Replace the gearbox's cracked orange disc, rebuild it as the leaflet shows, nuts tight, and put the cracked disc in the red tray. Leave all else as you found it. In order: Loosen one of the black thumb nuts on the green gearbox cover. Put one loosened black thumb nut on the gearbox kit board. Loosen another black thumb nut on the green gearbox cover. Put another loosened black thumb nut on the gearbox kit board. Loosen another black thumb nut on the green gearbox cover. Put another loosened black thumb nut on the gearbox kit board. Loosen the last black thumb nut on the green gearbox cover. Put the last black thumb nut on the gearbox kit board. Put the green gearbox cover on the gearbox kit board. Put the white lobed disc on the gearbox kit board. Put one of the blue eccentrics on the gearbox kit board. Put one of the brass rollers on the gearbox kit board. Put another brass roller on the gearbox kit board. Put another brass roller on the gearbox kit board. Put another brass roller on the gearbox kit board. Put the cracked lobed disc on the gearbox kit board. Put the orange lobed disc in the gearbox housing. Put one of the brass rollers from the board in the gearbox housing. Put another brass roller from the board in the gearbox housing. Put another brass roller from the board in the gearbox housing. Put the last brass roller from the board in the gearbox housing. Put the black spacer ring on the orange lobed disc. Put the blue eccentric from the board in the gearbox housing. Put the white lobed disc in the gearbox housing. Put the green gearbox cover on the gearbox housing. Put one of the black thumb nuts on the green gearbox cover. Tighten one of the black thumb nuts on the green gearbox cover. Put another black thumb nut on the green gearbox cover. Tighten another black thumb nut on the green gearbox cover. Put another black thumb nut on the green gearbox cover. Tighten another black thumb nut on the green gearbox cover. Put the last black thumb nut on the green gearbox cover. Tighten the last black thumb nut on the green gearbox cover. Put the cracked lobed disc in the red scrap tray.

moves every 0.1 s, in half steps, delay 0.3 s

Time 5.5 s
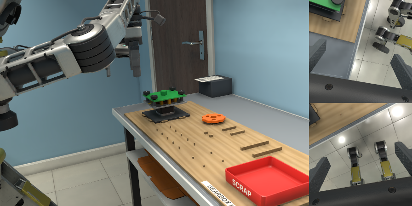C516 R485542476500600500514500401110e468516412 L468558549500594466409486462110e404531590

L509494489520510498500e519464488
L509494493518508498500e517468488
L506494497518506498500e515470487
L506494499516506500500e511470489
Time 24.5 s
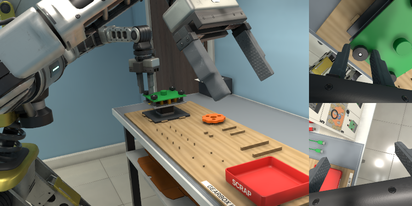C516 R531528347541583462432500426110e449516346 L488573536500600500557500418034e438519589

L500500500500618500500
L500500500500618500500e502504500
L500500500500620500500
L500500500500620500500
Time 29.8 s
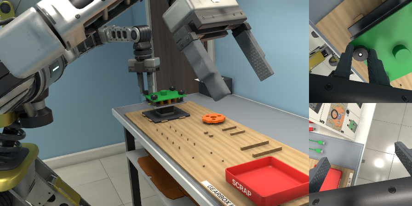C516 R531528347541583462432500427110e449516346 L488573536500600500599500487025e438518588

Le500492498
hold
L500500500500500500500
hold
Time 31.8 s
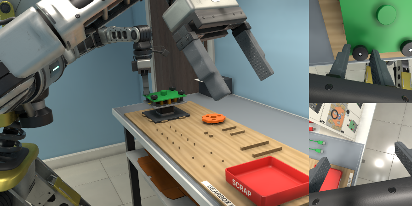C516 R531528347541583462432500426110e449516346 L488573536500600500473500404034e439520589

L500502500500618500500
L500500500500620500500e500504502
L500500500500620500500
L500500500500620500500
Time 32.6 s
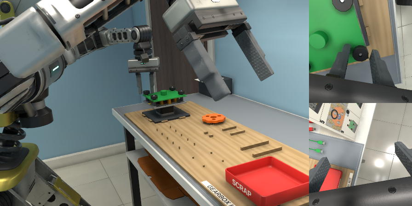C516 R531528347541583462432500427110e449516346 L488573536500600500406500534034e439522589

L500500500498620500500
L500500500500620500500
L500500500500620500500
L500500500500620500500e500500500
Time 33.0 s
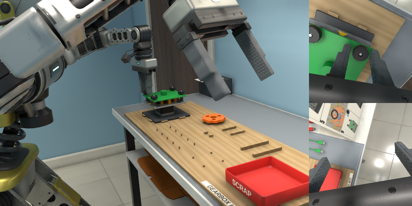C516 R531527347541583462432500426110e449516346 L488573536500600500477500597034e439523589

L500502500500610500500
L500500500498570500500
L500500500498526500500
hold
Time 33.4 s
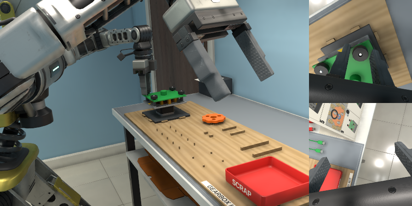C516 R531528347541583462432500427110e449516346 L488573536500600500555500584034e439524589

hold
L502500500500500500480
hold
L500500500
hold
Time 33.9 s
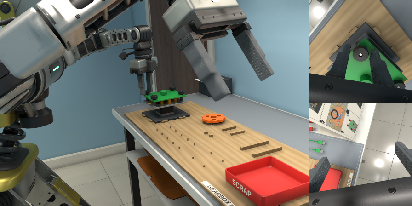C516 R531528347541583462432500427110e449516346 L488573536500600499559501581026e439524589

L500500500500492500500
L500500500500450500500
L500500500500406500500
L500500500502384500500e500494500
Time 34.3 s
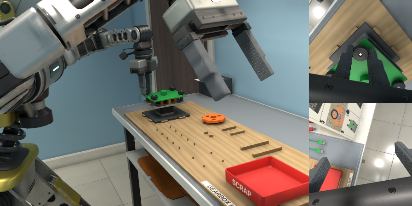C516 R531528347541583462432500426110e449516346 L488573536500600499558501582025e439524589

L500500500502380500500
L500500500502380500500
L500500500502380500500e500490498
L500500500502380500500
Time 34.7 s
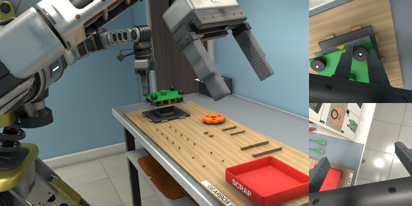C516 R531527347541583462432500426110e449516346 L488573536500600499495501600025e439523589

L500500500502380500500
L500500500500380500500
L500500500500380502500e502494498
L500500500500378502500
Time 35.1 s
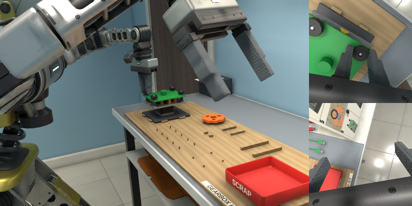C516 R531528347541583462432500427110e449516346 L488573536501600500414501551025e439522589

L500500500500378500500
L500500500500380500500e500492498
L500500500500380502500
L500500500500380500500
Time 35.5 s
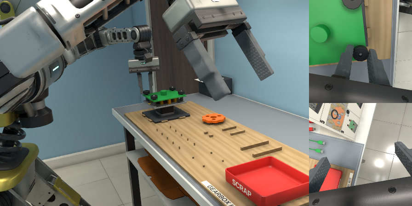C516 R531528347541583462432500426110e449516346 L488573536500600500406501465025e439522589

L500500500500378500500e500494498
L500500500500378500500
L500500500500380500500
L500500500500380500500e498492500
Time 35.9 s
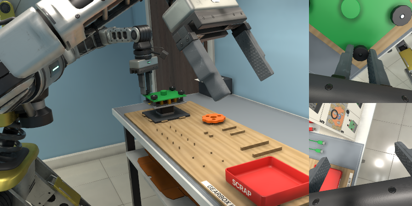C516 R531528347541583462432500427110e449516346 L488573536500600500468500405025e439520589

L500500500500380500500
L500500500500380500500
L500500500500378500500e500496498
L500500500500378500500
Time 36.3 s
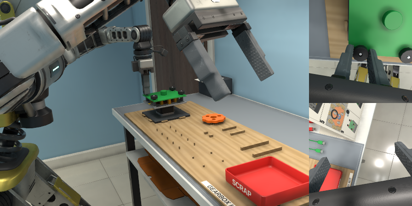C516 R531527347541583462432500426110e449516346 L488573536500600500553500415025e438519589

L500500500500380500500e498490498
L500500500500380500500
L500500500500388500500
L500500500500428500500
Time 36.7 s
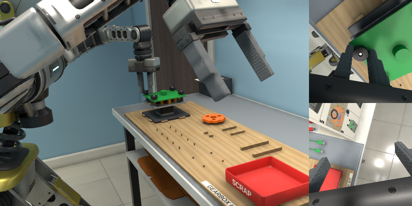C516 R531528347541583462432500427110e449516346 L488573536500600500599500488025e438518588

hold
L500500500500496500500
hold
L500500500500500500514
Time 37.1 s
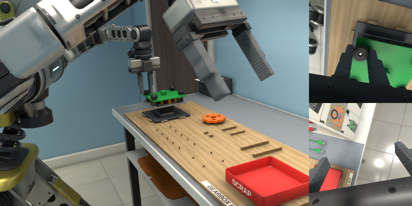C516 R531528347541583462432500427110e449516346 L488573536500600500592500540025e438517588

L500500500500506500509
L500500500500518500500
L500500500500556500500
L500500500500594500500e502498498
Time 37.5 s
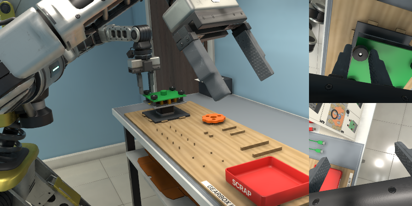C516 R531528347541583462432500426110e449516346 L488573536500600500592500539037e438517588

L500500500500614500500
L500500500500618500500
L500500500500620500500
L500500500500620500500e500500500
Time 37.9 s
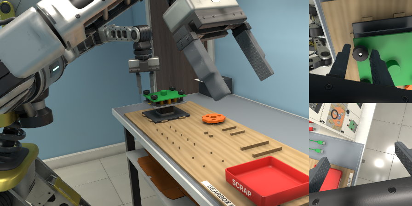C516 R531528347541583462432500426110e449516346 L488573536500600500596500471034e438518588

L500500500500620500500
L500500500500620500500
L500500500500620500500
L500500500500618500500
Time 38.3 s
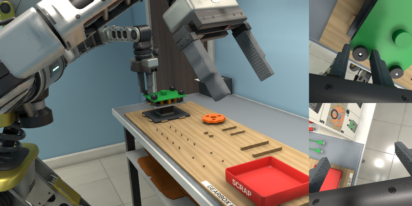C516 R531528347541583462432500427110e449516346 L488573536500600500538500408034e438519589

L500500500500618500500e500500500
L500500502500620500500
L500500500500620500500
L500500500500620500500
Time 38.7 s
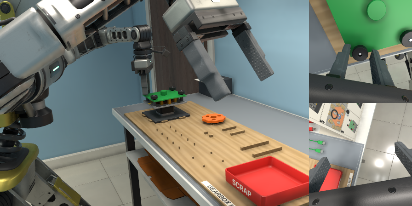C516 R531528347541583462432500427110e449516346 L488573536500600500463500407034e439520589

L500500500500620500500e500498500
L500500500500620500500
L500500500500620500500
L500502500500618500500
